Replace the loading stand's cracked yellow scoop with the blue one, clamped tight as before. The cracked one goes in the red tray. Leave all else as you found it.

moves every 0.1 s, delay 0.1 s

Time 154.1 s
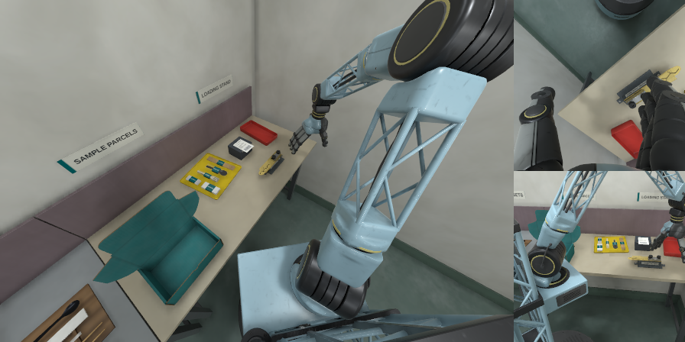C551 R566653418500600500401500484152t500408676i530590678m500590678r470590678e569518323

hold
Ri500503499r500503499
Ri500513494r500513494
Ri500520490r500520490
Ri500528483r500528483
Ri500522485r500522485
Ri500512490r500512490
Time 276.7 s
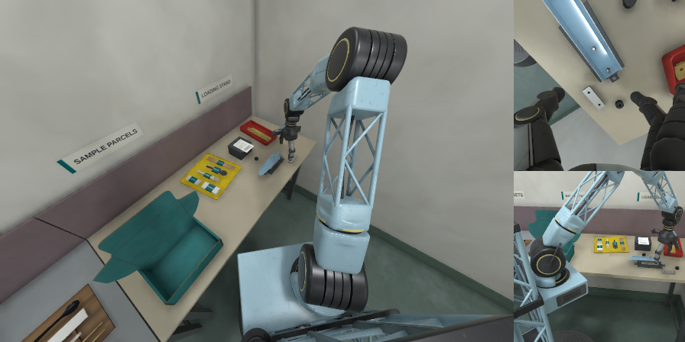C551 R542678438499600502478498597116t500426676i530624657m500566678r470625657e553533349

R519500503499533500500t500508500m500496500
R518500503499533500500t500508500m500497500
R519501502499533500500t500504500m500499500
R517504502499532500500t500500501i500499501m500493500r500499501
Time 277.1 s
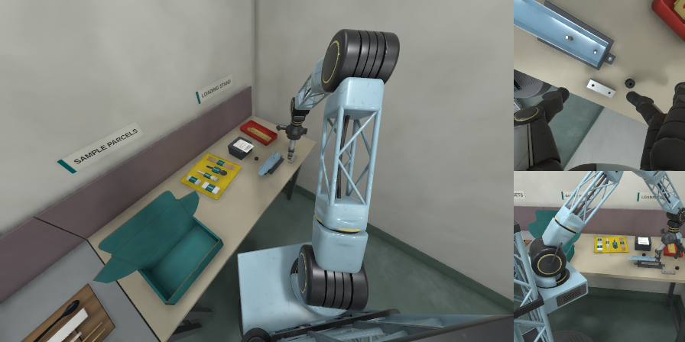C551 R549678439500600501526500597102t500434676i530624657m500560678r470625657e550534350

R516509502500528500500t500499500i500501500m500499500r500500499
R512515501500519500500t500502500
R507521501500509500500t500502500m500501500r500501499e503511511
R503523501500503500500t500505500i500498502m500494500r500499501e504512511
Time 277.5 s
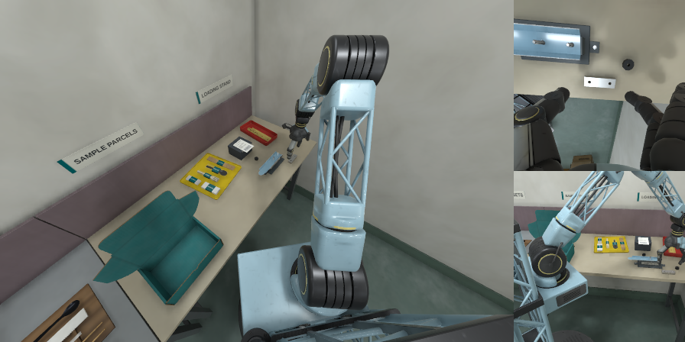C551 R555683440500600500557500582100t500435676i530625657m500558678r470624657e548536352

R502521500t500502500i500500499m500501500r500501500e503510510
R500513500t500502500m500500499e501506506
Rt500502500i500502498m500504500
Ri500503497m500502500
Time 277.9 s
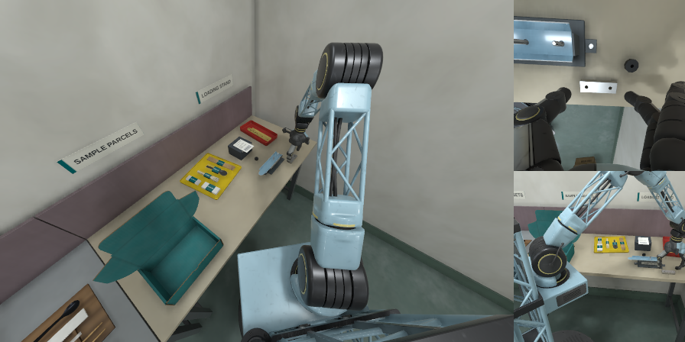C551 R556690440500600500558500581096t500437676i530621661m500557678r470625656e549540356

Ri500503497
Ri500505496
hold
Ri500505496
Ri500504496
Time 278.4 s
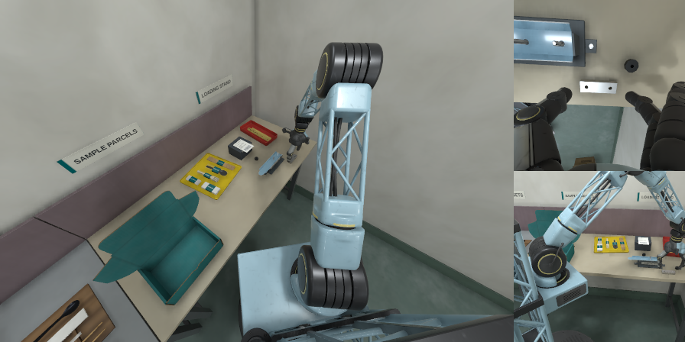C551 R556690440500600500558500581096t500438676i530622659m500558678r470625656e549540356

Ri500502498
hold
R500502499
R500511499
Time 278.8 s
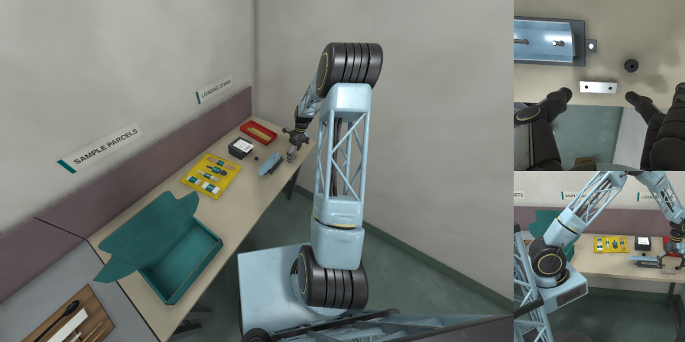C551 R556690440500600500558500581096t500438676i530625657m500558678r470625656e549540356

R500520498
R500522499
R500517499
R500509500
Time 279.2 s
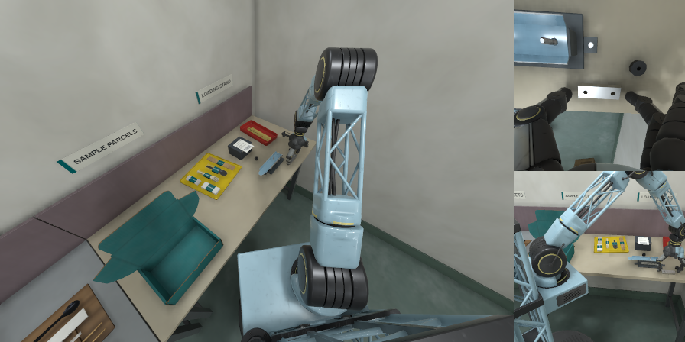C551 R556697439500600500558500581096t500438676i530625656m500558678r470625656e549543359

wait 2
Rm500501500
Rt500502500m500498500
Rt500505500m500495500
hold
Rm500495500
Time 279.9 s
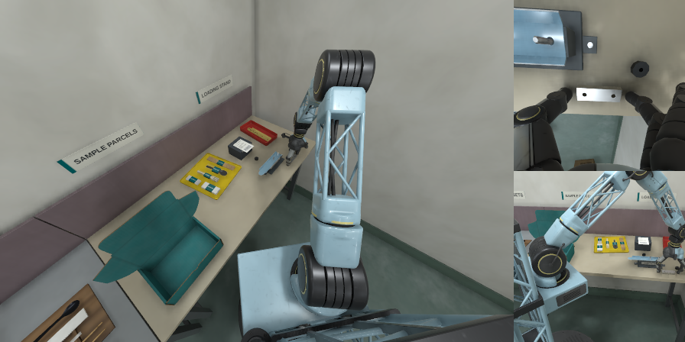C551 R556698439500600500558500581094t500440676i530625656m500557678r470625657e549544360

Rm500495500
Rt500502499m500495500
Rm500495500
Rt500503500m500495500
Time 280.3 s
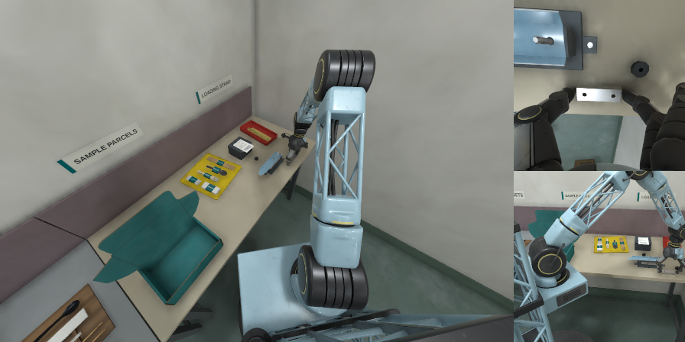C551 R556698439500600500558500581085t500443676i530625656m500552678r470625657e549544360

Rt500505500m500495500
Rt500505500m500495500
Rt500505500m500495500
Rt500502500i500499501r500499501
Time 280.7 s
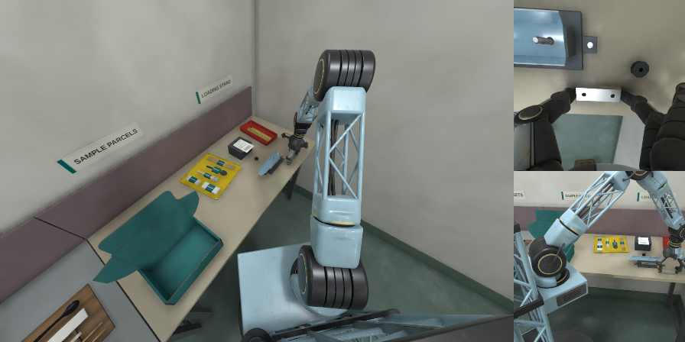C551 R556698440500600500558500581077t500447676i530625656m500548678r470625657e549544360

Rt500506500i500495505m500489499r500496503
Rt500511499i500493506m500482497r500492507
Rt500512499i500493506m500481497r500493506
Rt500514499i500492506m500480497r500492506
Ri500492506r500492506
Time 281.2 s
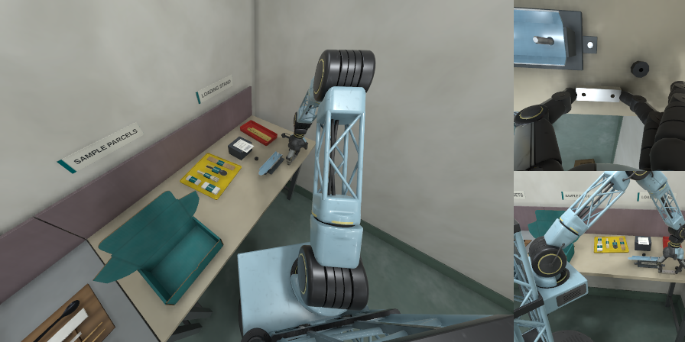C551 R556698439500600500558500581075t500448676i530619662m500546678r470619662e549544360

Ri500492506r500492506
R500498500i500492505r500492505
R500489500i500492505r500492505
R500476500i500493504
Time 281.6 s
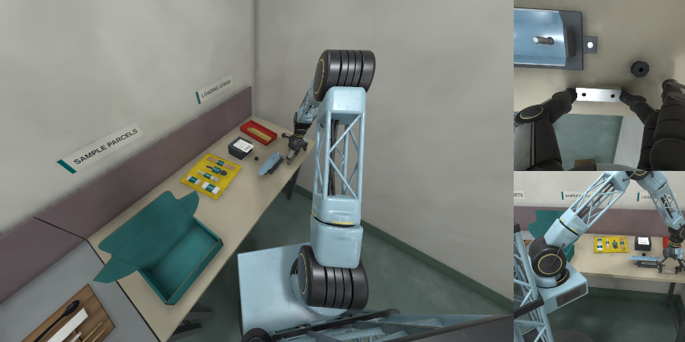C551 R556698439500600500558500581074t500449676i530610669m500546678r470610669e549544360

R499460500i500493504r500494503
R496451499
R479455496i500495503r500495503
R459466493i500496502r500495502
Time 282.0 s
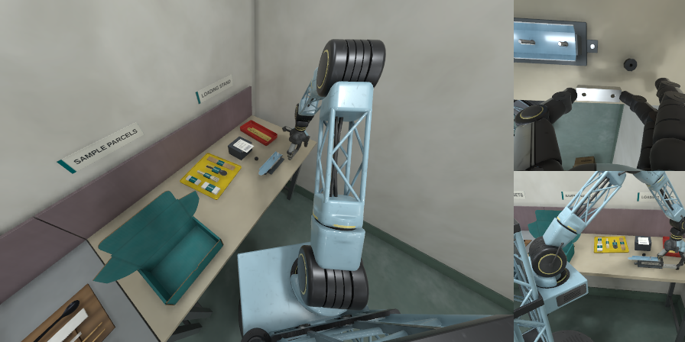C551 R555684439500600500558500581074t500449676i530601673m500546678r470602673e548537353

R446482492
R446493492
R455503493499499500500i500499500r500497501
R466508495
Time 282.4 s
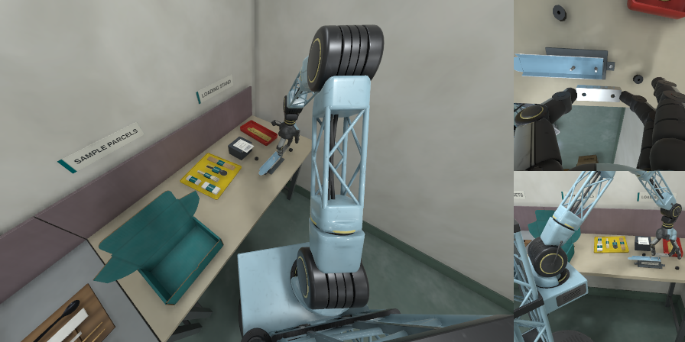C551 R537675436500600500558500581074t500449676i530597676m500546678r470597675e539531347

R482513497i500498500
R494515499
R500510500
R500504500
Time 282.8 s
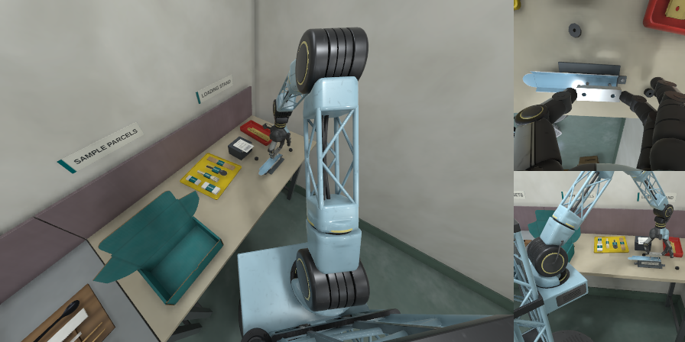C551 R527679435500600500558500582074t500449676i530595676m500546678r470595676e534533349

hold
hold
hold
R501499500
R501500500500501500500
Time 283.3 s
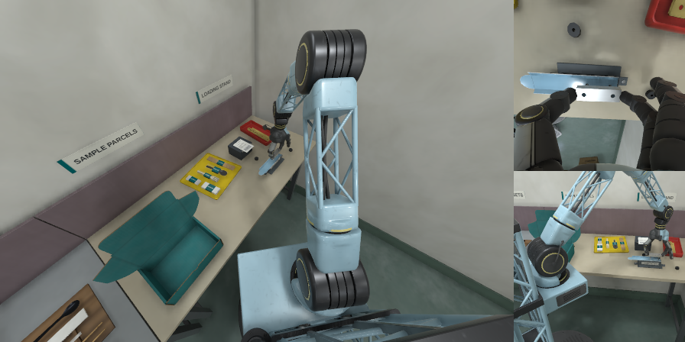C551 R527681435500600500558500582074t500449676i530595676m500546678r470595676e534533349

R501502500
R500504499
R500504499
R500505500
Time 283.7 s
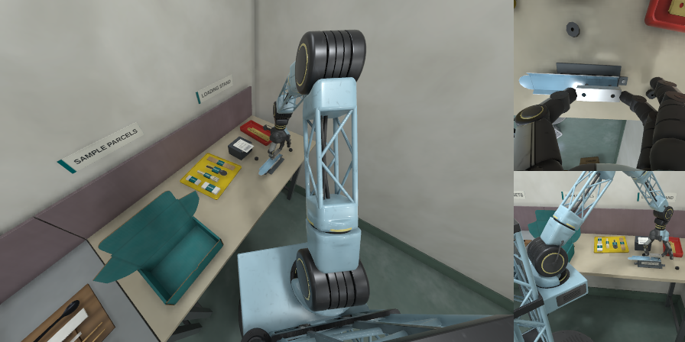C551 R527681435500600500558500581074t500449676i530595676m500546678r470595676e534533349

R500505501
R500505500
hold
hold
